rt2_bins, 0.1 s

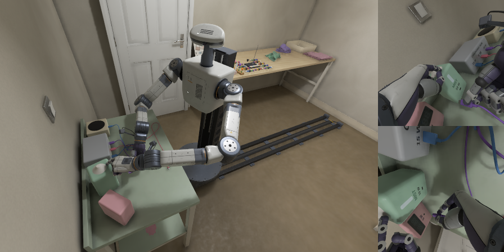R 654 86 839, 70 71 -8, 2 -13 -99, 0, tips 15 38 124, 16 55 126, 7 45 63, -10 42 56, -22 42 51. L 713 90 887, 25 -31 -91, -58 71 -40, 0, tips 33 -78 95, 28 -110 122, 5 -40 63, -10 -37 59, -22 -37 54. Base. Camera 836 627 1598, -55 -51 -66, -71 70 5

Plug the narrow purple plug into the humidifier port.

0 130 121 126 137 135 120 255 128 128 128 128 128 128 128 128 128 128 128 128 128 128 128 128 128 125 128 128 128 255 128 128 128 128 128 128 128 128 128 128 128 128 128 128 128 128 128 128
